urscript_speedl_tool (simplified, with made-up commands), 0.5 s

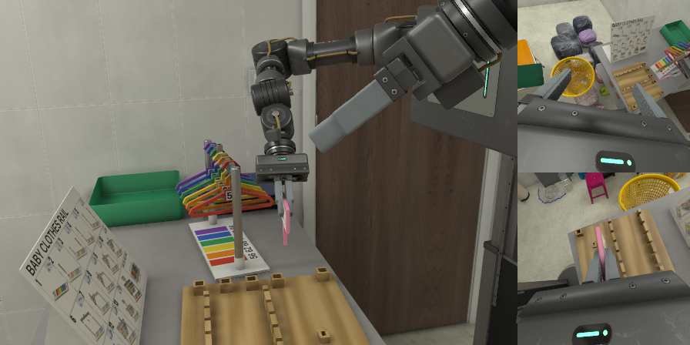R 44 380 945, 4 72 -70, -100 0 -6, 7. L 79 93 450, -69 64 33, 42 0 91, 110. Base. Camera 1472, -1 30 95, 100 3 0

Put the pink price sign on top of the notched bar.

right: speedl(in_tool([-0.037, 0.045, -0.228, 0.05, -0.01, -0.05]), a=5)
right: rq_move(254)
left: speedl(in_tool([0.000, 0.000, 0.000, 0.00, 0.00, 0.00]), a=5)
left: rq_move(0)
set_base([0.000, 0.000, 0.000])
